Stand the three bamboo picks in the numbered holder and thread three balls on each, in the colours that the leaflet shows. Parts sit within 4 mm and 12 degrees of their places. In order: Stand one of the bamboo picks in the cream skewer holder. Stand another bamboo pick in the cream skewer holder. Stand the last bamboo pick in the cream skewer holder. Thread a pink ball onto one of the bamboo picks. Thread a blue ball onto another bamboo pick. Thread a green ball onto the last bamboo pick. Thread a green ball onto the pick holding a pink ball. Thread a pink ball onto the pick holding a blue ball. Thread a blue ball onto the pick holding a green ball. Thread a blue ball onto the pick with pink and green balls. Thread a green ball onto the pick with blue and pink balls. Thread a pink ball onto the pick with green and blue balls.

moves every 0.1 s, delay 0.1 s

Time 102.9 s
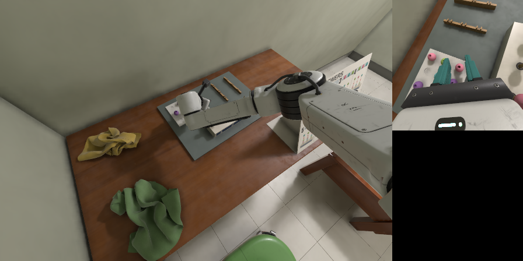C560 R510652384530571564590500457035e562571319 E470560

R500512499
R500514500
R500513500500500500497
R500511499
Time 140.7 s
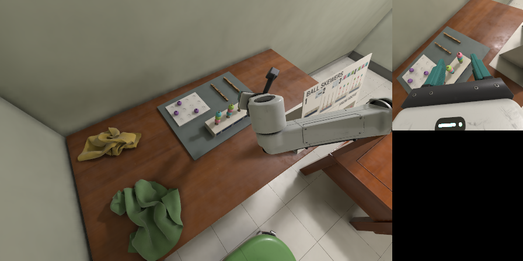C560 R549610355514560578598500482060e621553298 E470560

done
